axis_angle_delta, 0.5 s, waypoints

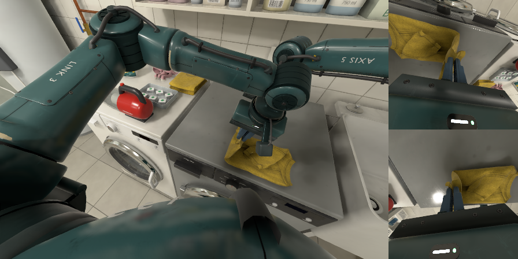R 518 -46 136, 9 16 -98, -13 -98 -17, 4. L 412 -27 138, 27 14 -95, 10 98 17, 5. Base. Head 18 47. Camera 105 24 466, 65 21 -74, 31 -95 0

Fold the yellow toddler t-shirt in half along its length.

right position: 0.1 2.4 0.0; rotation: -0.05 0.01 1.00 2.5; gripper: 0.0
left position: 0.1 1.9 0.0; rotation: 0.16 0.04 0.99 2.7; gripper: 0.0
base: 0.0 0.0 -2.2
